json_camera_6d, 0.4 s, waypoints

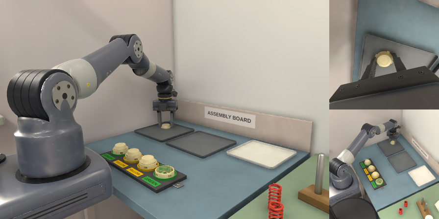R 7 73 1220, 4 97 23, 96 3 -28, 47. Base. Camera 365, -4 -97 -23
{"arm": {"position": [0.007, 0.073, 1.220], "rotation": [0.277, -0.232, 0.932, 0.960, 0.031, -0.278], "gripper": 0.047}, "base": [0.000, 0.000, 0.000]}

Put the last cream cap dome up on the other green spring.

{"arm": {"position": [0.006, 0.053, 1.209], "rotation": [0.277, -0.233, 0.932, 0.960, 0.031, -0.278], "gripper": 0.044}, "base": [0.000, 0.000, 0.000]}
